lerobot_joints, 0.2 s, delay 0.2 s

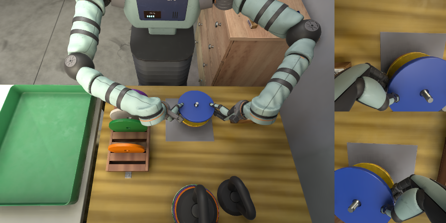R joints 83 27 -62 75 137 -99 135, 462 76 94, -68 67 -30, 22 -21 -95, 3, tips 12 32 103, 20 48 105, 5 49 106. L joints 79 69 -74 90 155 -97 109, 461 195 92, -64 -71 -29, -20 -21 96, 3, tips 11 -33 103, 18 -48 106, 5 -49 106. Torso joints 179. Base. Camera 773 9 715, -42 2 -91, 0 100 2
{"right_j1.pos": 82.6, "right_j2.pos": 27.5, "right_j3.pos": -62.5, "right_j4.pos": 75.3, "right_j5.pos": 137.4, "right_j6.pos": -98.9, "right_j7.pos": 134.9, "right_grip.pos": 4, "right_thumb_x.pos": 12.3, "right_thumb_y.pos": 32.3, "right_thumb_z.pos": 103.4, "right_index_x.pos": 20.1, "right_index_y.pos": 48.0, "right_index_z.pos": 105.2, "right_middle_x.pos": 5.0, "right_middle_y.pos": 48.6, "right_middle_z.pos": 106.0, "left_j1.pos": 78.6, "left_j2.pos": 69.0, "left_j3.pos": -74.3, "left_j4.pos": 89.8, "left_j5.pos": 155.2, "left_j6.pos": -97.5, "left_j7.pos": 108.6, "left_grip.pos": 4, "left_thumb_x.pos": 11.4, "left_thumb_y.pos": -32.8, "left_thumb_z.pos": 103.4, "left_index_x.pos": 18.2, "left_index_y.pos": -48.2, "left_index_z.pos": 105.9, "left_middle_x.pos": 4.6, "left_middle_y.pos": -49.2, "left_middle_z.pos": 106.1, "t1.pos": 178.5, "forward.pos": 0.0, "left.pos": 0.0, "turn_left.pos": 0.0}

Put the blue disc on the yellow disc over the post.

{"right_j1.pos": 86.3, "right_j2.pos": 27.5, "right_j3.pos": -66.9, "right_j4.pos": 79.8, "right_j5.pos": 129.7, "right_j6.pos": -97.8, "right_j7.pos": 141.0, "right_grip.pos": 11, "right_thumb_x.pos": 11.9, "right_thumb_y.pos": 29.8, "right_thumb_z.pos": 103.5, "right_index_x.pos": 21.0, "right_index_y.pos": 50.9, "right_index_z.pos": 104.9, "right_middle_x.pos": 4.9, "right_middle_y.pos": 51.6, "right_middle_z.pos": 105.9, "left_j1.pos": 80.6, "left_j2.pos": 70.8, "left_j3.pos": -75.3, "left_j4.pos": 97.9, "left_j5.pos": 141.9, "left_j6.pos": -91.7, "left_j7.pos": 114.4, "left_grip.pos": 10, "left_thumb_x.pos": 11.6, "left_thumb_y.pos": -29.9, "left_thumb_z.pos": 103.5, "left_index_x.pos": 20.6, "left_index_y.pos": -50.8, "left_index_z.pos": 105.5, "left_middle_x.pos": 5.4, "left_middle_y.pos": -52.0, "left_middle_z.pos": 106.1, "t1.pos": 178.9, "forward.pos": 0.1, "left.pos": 0.0, "turn_left.pos": 0.0}
